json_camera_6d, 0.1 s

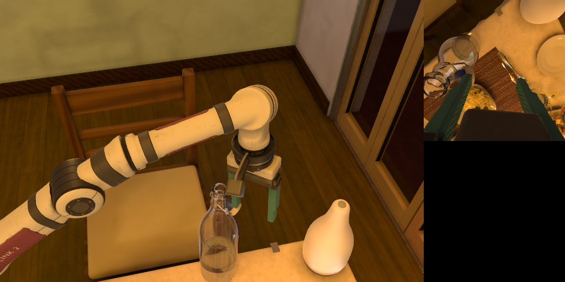R 77 123 798, 7 71 71, 87 30 -38, 60. Camera 1724, 0 -68 -73
{"arm": {"position": [0.077, 0.123, 0.798], "rotation": [0.480, -0.643, 0.597, 0.875, 0.298, -0.382], "gripper": 0.060}}

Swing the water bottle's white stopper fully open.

{"arm": {"position": [0.078, 0.128, 0.804], "rotation": [0.480, -0.644, 0.596, 0.875, 0.297, -0.383], "gripper": 0.060}}
